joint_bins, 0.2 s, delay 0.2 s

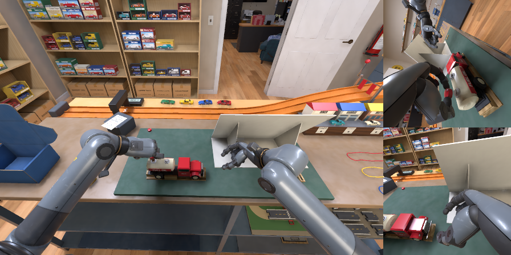R joints 23 37 -38 122 39 -62 71, 522 12 144, -15 65 -74, 99 9 -11, 25, tips 17 18 124, 26 75 125, 6 44 75, -13 40 66. L joints -15 39 11 134 68 -67 -62, 477 292 124, 51 4 -86, -31 94 -14, 7, tips 17 -29 107, 25 -61 109, 6 -44 66, -13 -42 58. Torso joints 713. Base. Camera 131 25 618, 73 23 -65, 29 -96 0

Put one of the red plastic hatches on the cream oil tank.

128 128 128 128 128 128 128 65 128 128 128 128 128 128 128 128 128 128 128 128 128 128 128 128 128 128 128 16 128 128 128 128 128 128 128 128 130 128 128 129 128 128 128 128
